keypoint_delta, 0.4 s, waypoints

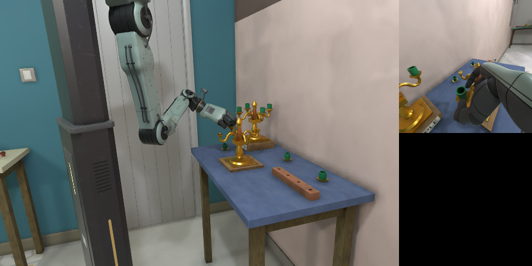R 141 287 1273, 58 72 38, 57 -2 -82, 22, tips 26 27 129, 26 84 130, 8 53 78, -14 51 69. Base. Camera 470, -1 25 97, 100 5 0

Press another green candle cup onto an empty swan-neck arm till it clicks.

R437494530489489524508489512t496493504i496508503m500499510r501499509 B500500500
